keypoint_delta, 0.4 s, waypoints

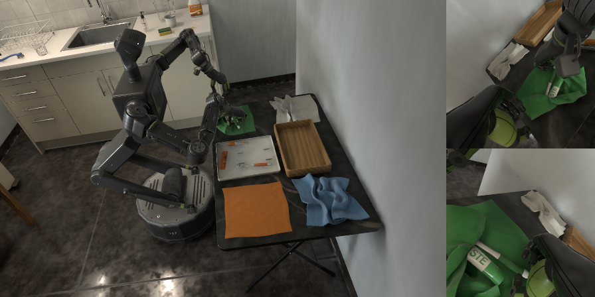R -71 1017 1320, 0 100 -1, 93 0 37, 17, tips 17 24 106, 17 69 107, 6 44 74, -10 40 66, -21 39 60. L -153 915 1478, -9 100 0, -96 -9 25, 25, tips 15 -27 124, 21 -67 125, 4 -67 125, -12 -67 121, -27 -69 109. Base. Camera 1029, -10 66 74, 99 15 0

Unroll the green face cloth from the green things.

R500510500496501498504501501t500499500i500500500m500500500r499500500l500500500 L500500500496500501504500499t500500500r499500500l499501501 B500500500
